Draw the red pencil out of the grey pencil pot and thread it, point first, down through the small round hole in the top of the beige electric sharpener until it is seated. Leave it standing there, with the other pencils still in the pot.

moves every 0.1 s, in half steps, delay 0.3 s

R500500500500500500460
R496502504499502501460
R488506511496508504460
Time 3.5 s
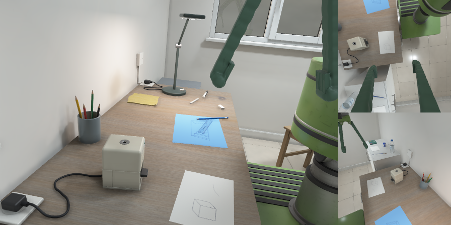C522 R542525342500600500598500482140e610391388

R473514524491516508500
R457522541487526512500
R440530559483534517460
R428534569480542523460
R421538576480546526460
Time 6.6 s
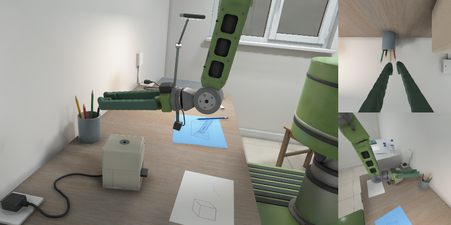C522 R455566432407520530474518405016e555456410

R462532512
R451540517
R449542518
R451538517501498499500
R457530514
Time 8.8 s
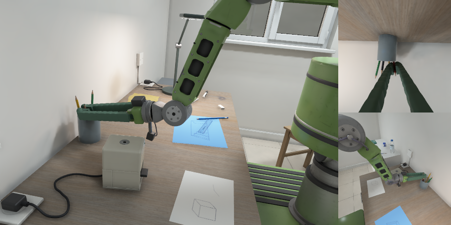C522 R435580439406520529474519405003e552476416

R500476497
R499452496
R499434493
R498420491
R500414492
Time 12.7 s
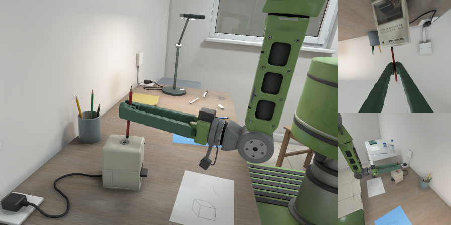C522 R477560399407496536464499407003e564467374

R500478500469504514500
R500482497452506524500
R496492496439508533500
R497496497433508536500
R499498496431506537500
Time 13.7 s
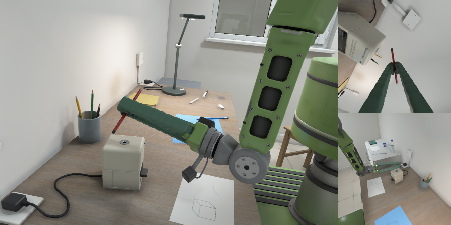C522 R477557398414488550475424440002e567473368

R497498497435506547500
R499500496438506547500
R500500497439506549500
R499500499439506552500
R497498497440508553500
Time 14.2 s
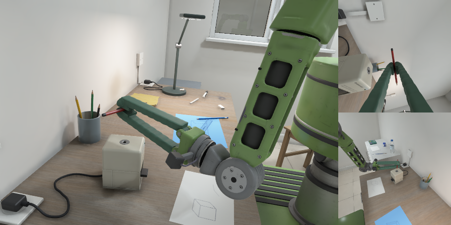C522 R476556397424487564515401498002e569477364

R499500496442508552500
R499502496443508553500
R500500497444510555500
R500500497446510554500
R499504496455510546500
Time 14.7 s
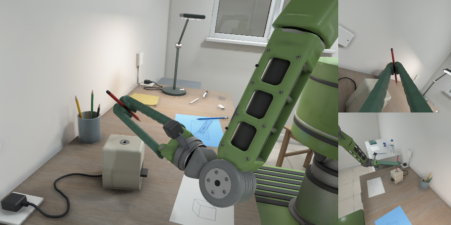C522 R476556396435492575561435546002e571480362

R497506497465508536500
R499508499480504523500
R500508500492502509500
R500506500497500503500
hold
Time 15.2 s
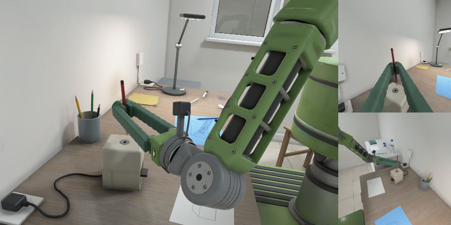C522 R476557395444499583583494555002e571483361

hold
hold
hold
hold
hold
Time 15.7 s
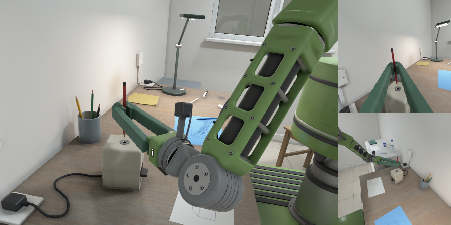C522 R475558395445500583583500555002e571484361

R500506500
R500512500
R500516500501500501500
R500518500
R500520500
R500518500
R500520500
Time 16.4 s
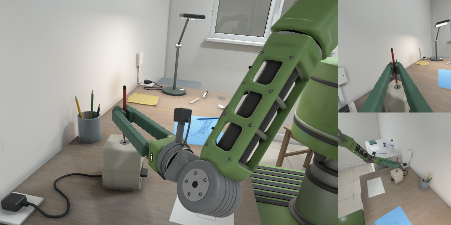C522 R476561395445499584584500555002e571487361

R500524500
R500526500
R499528499
R499524499
R500520500
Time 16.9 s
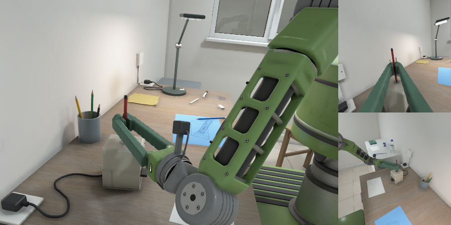C522 R476567395445499584584500555001e572494362

R500514500
R500510500
hold
hold
hold
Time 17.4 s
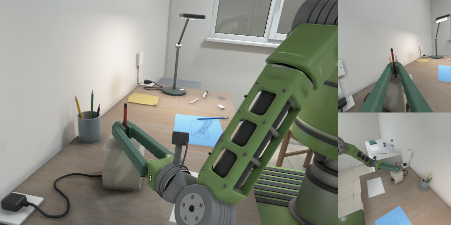C522 R475572395445499584584500555001e573500363

hold
hold
R499502499
hold
R500502500
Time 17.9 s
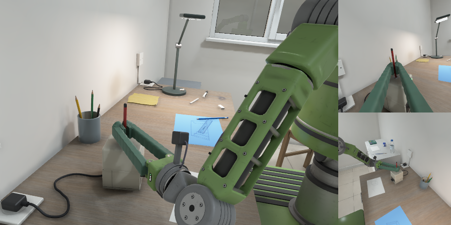C522 R475572395445499584584500555001e573500363

hold
R500500500
hold
hold
hold
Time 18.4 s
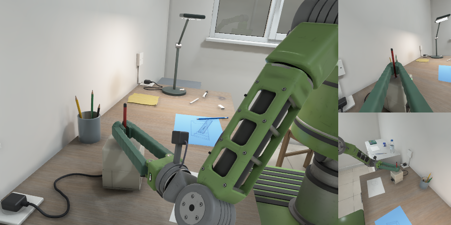C522 R475572395445499583583500555001e573499362

R500500500500500500510
hold
hold
hold
hold
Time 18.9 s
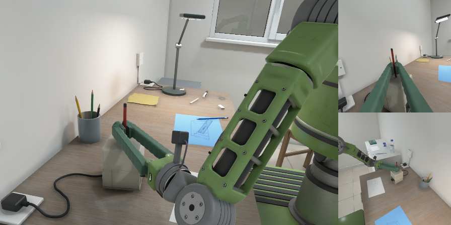C522 R475572395445499583583500555001e573499362

hold
R500500497500500500540
R506502492500500500540
R512502484500500500540
R520494471
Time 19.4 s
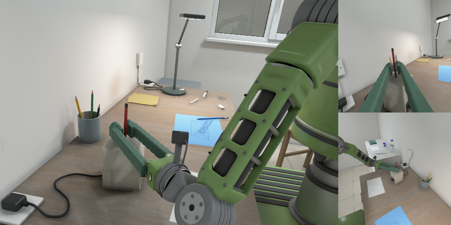C522 R475572395445499584584500555017e573499362

R526480460
R531466451
R534454448
R536448447
R533446449
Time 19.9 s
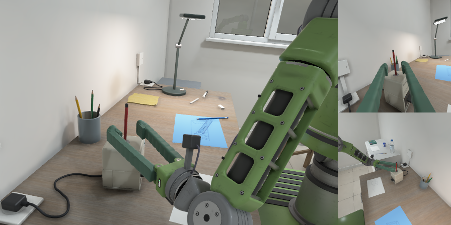C522 R480569388445499583583500555059e575497358

R526458463
R517474480
R508488491
hold
hold
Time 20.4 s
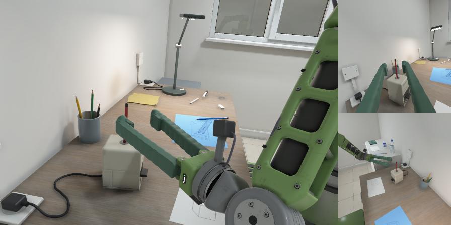C522 R489556375444500583583500556060e580484350

hold
hold
hold
hold
hold
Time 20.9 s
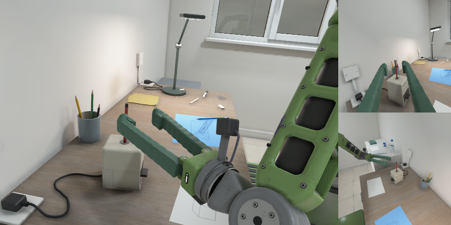C522 R489555374445499583583500555060e581483349

hold
hold
hold
hold
hold
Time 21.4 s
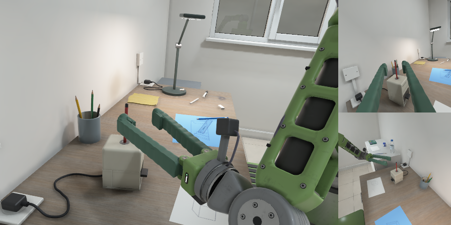C522 R489555374445499583583500555060e581483349

done
